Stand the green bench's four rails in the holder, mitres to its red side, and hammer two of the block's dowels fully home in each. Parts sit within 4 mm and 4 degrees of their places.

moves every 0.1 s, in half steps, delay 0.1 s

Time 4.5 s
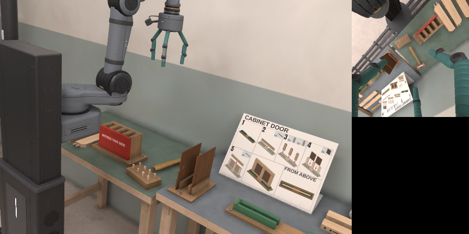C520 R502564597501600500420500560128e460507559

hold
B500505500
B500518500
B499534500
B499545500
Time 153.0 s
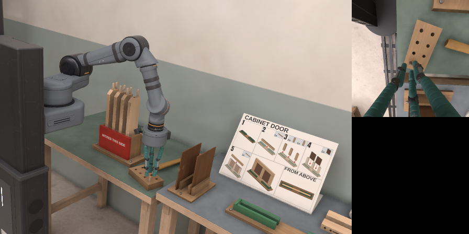C520 R500673561501600499484501599022e471549572

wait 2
R500504500
R502508500
R502510500
R500510502
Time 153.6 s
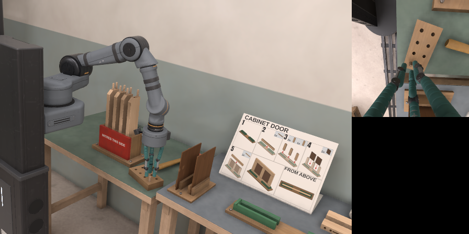C520 R500673561501600499484501599022e472549572

R500510502
R500510500
R500512500
R500512500
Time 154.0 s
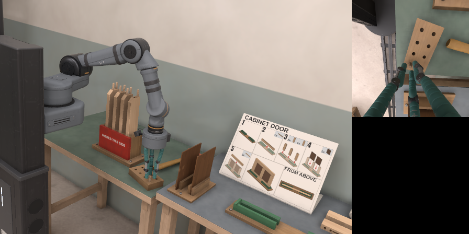C520 R500676561501600499484501599022e472551572

R500510500
R502508500
hold
hold
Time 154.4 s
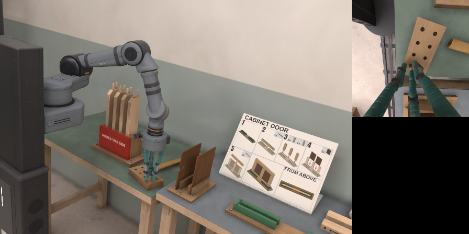C520 R500678561501600499484501599022e473553572

R498500500500500500488
hold
R500502500
hold
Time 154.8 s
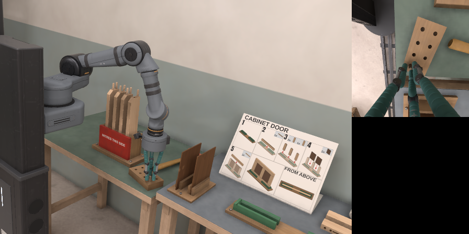C520 R500678561501600499484501599014e473553572

hold
hold
R500500500500500500495
R500502500500500500490
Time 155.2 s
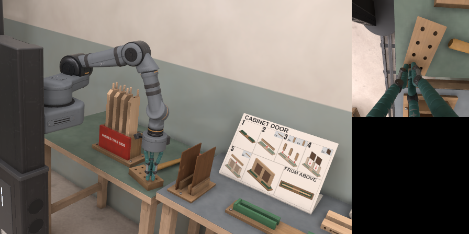C520 R500678561501600499484501599010e473553572

hold
hold
hold
hold
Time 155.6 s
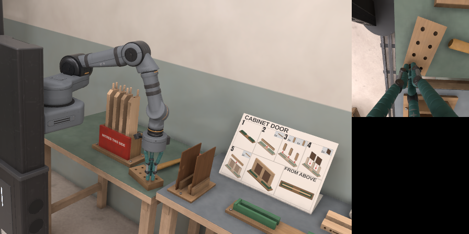C520 R500679561501600499484501599008e473553572

hold
hold
R500492502
R500480502
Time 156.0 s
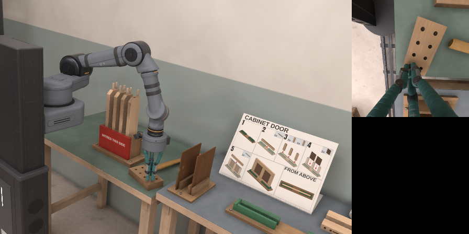C520 R500678561501600499484501599008e473553572

R500462504
R500446510e477462515
R495434522500498500500
R485426533500496500500
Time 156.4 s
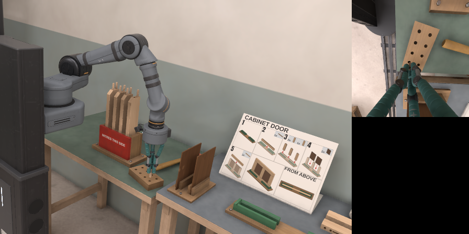C520 R500669563501600499483501599008e470547574

R476422545500494502500
R470420553500492502500
R468420559500492502500
R468418561500492502500
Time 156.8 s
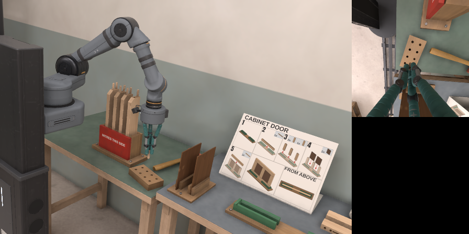C520 R495651573502600499479501598008e460534582

R468418559500492502500
R466418559502492502500
R468418559502492502500
R468418559500492502500
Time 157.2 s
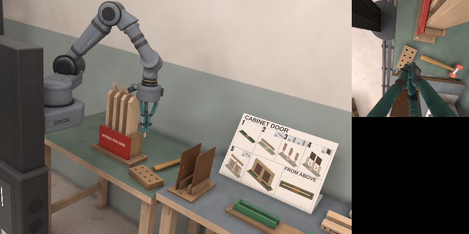C520 R488633586502600499473501596008e445521591

R468418559500492502500
R468418559500492502500
R468416559502492502500
R468418561502492502500
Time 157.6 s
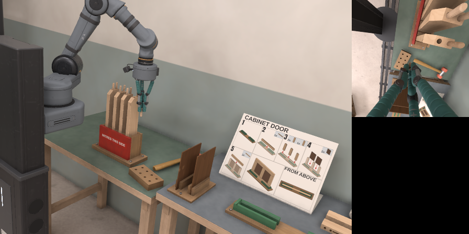C520 R481614599502600499467501594008e430513597

R467426563500492502500
R467438567500492502500
R469462563500492502500
R472486555500494502500
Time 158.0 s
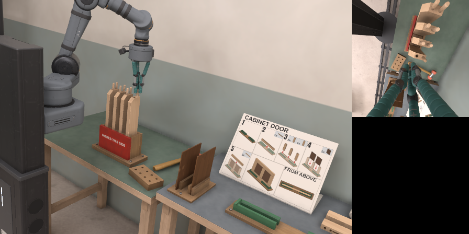C520 R474599613502600500461501592008e418510600

R483498533502496500500
R496500512502498500500
hold
hold
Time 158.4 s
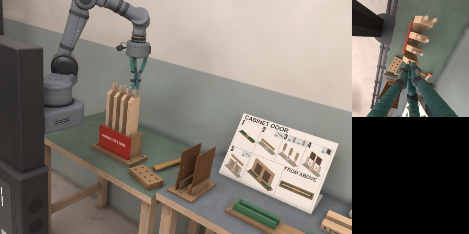C520 R470598619501600500459501591008e415510602

R500502500
hold
hold
hold
R500500500500502500500
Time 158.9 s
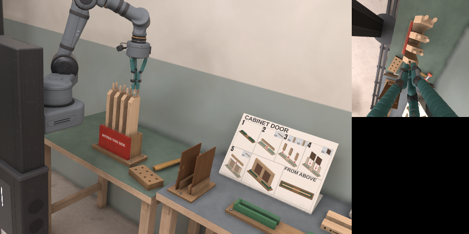C520 R470599619501600500459500591008e415510602

R500502500500506500500
R500506498500512500500
R500510498500518500500
R500514500500518498500
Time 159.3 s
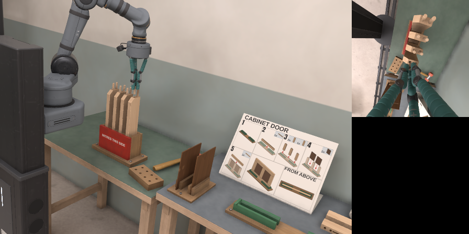C520 R471599619501600500463500593008e416510602

R498514500500516498500
R498514500500512500500
R500514500
R502514498
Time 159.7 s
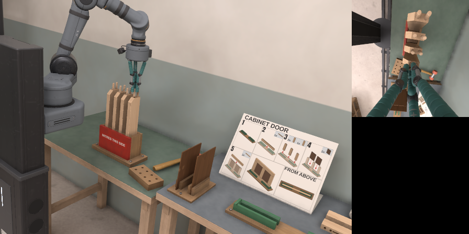C520 R470602619502600500475500597008e416510602

R500512500
R498510500
R500510500
hold
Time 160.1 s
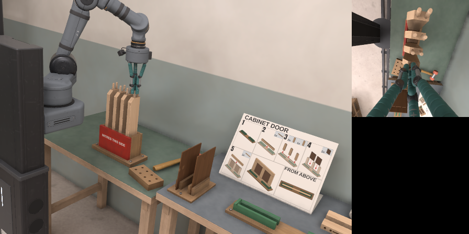C520 R470604619502600500475500597008e416510603

hold
hold
R500500500500500500500
hold
hold
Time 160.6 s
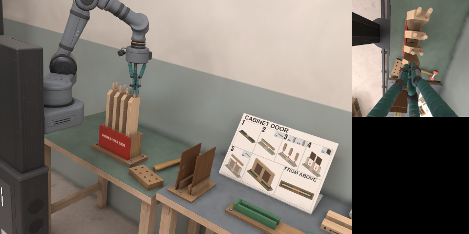C520 R471604619502600500475500597008e416510603

hold
R500500500500500500514
hold
hold
hold
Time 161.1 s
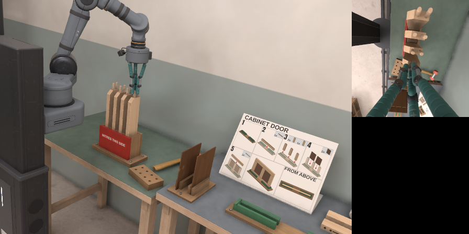C520 R471604619502600500475500597013e416510602

hold
R500502500
hold
R502484498
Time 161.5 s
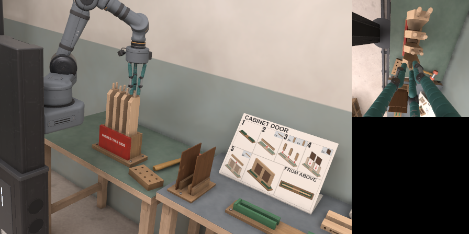C520 R471604619502600500475500597022e416510603

R506460496500500500532
R521448481500502500500
R540448460
R560464446
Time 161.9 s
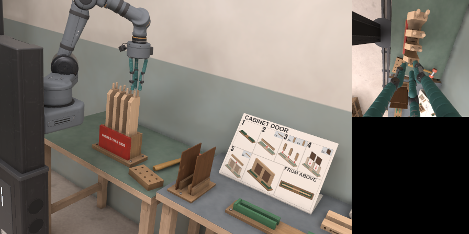C520 R472597617503600500476500597027e416510601

R570486437500502502500
R571510433
R571524433500502500500
R571532433
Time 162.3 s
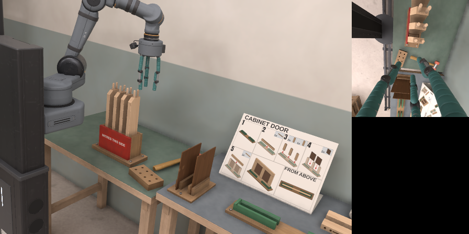C520 R487593604501600500477500597054e428511598

R573532431500502498500
R573532433500504500500
R573532433
R573534433500502498500
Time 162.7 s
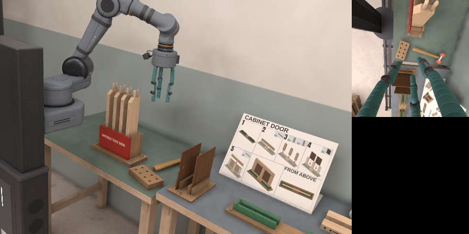C520 R502600588501600500479500598054e445515592

R573534433
R571532435500502498500
R573532433500504498500
R571530435e566542459
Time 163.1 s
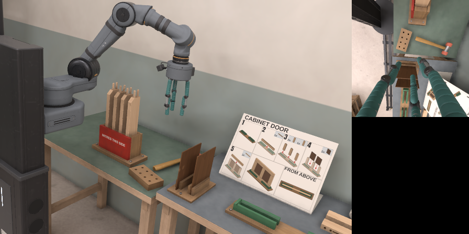C520 R518607574500600500481500598054e462521584

R568528439
R552522454500502498500
R535516469
R517508483
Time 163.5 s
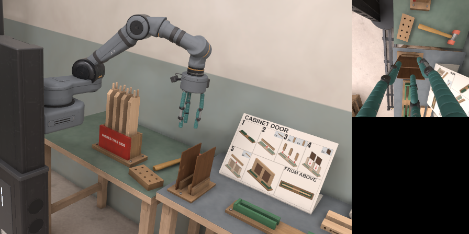C520 R532613561500600500482500598054e476529575

R506502496
hold
hold
hold
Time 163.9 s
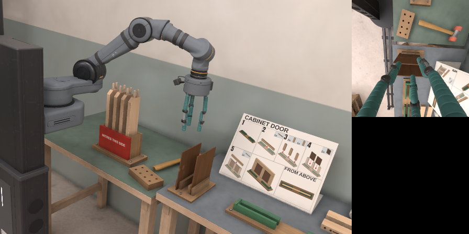C520 R534615558501600500482500598054e478531573

B501494500
B501480500
B500464500
B500454499
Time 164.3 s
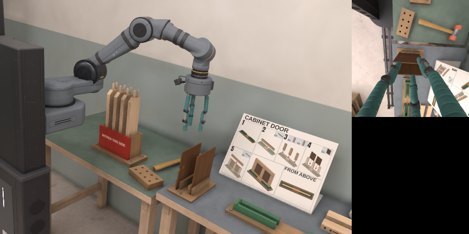C520 R536614557502600500482500598054e481531571

B501451499
B501457500
B500468500
B500486500
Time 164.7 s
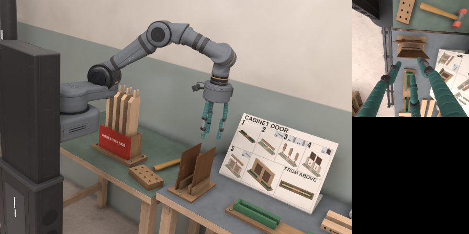C520 R554615544501600500483500598054e497531559

B500498506
B500502517
B500501532
B500500545
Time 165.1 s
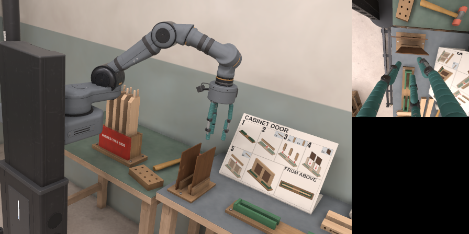C520 R556614546501600501480500598054e499531559

B500500556
B500500564
B500500570
B500500571
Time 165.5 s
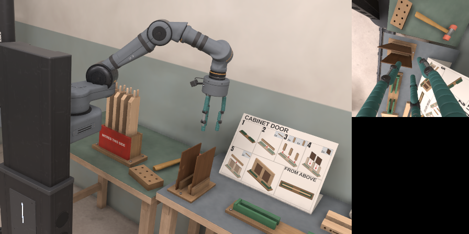C520 R551615569501600501465500594054e493531573

B500499572
B500499568
B500500560
B500500551
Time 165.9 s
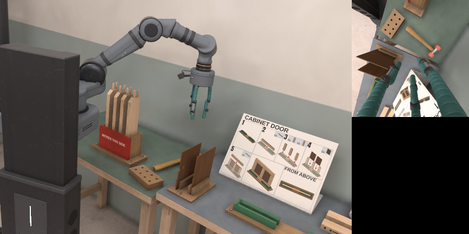C520 R540615598501600500445500584054e482531589

B500500539
B500500526
B500500511
hold
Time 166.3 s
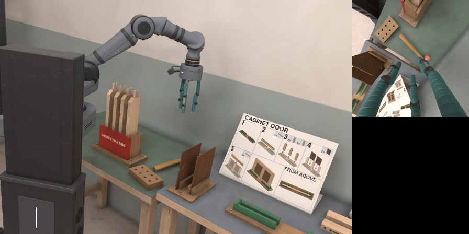C520 R530614613501600500435500576054e474531597

hold
R500502500500500500500 B500500501
R500514502e500514500
R498530502e500530500
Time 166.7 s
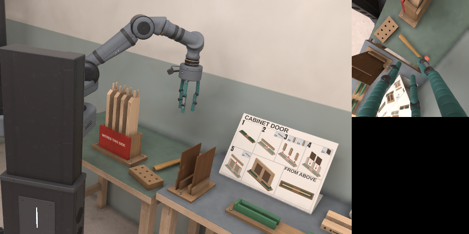C520 R530615613501600501435500576054e474531597

R500544500e498544500
R500550500e500548502
R500550500e500546500
R500548500e500544500
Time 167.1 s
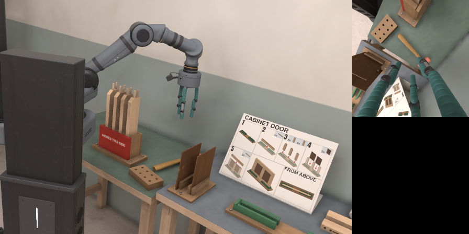C520 R530624614501600500435500576054e474539598

R500544500e500542500
R500540500e500540500
R500528500e498536500
R500512500e498522498
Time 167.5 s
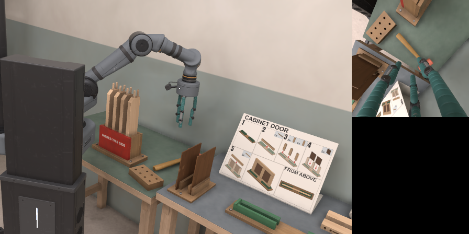C520 R530634614501600500435500576054e474549598

R500502500
hold
hold
hold
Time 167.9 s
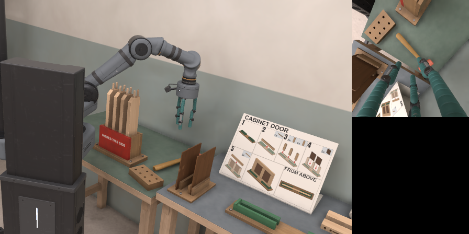C520 R530635614501600500435500576054e473552597

R502512502
R504526506
R510550512
R515568517
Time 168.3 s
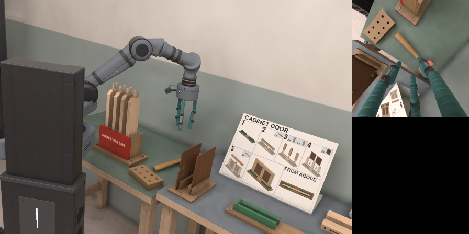C520 R530638614501600500435500576054e474553598

R517582521500500500500
R517586523
R519588523500500500500
R519588523
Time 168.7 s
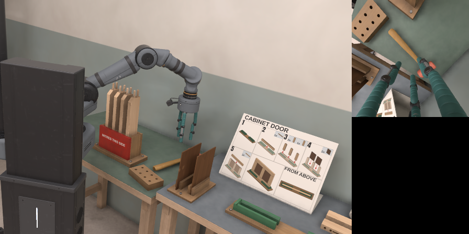C520 R534655619500600500435500576054e481563602

R519584521
R515574519
R511552514
R508532510
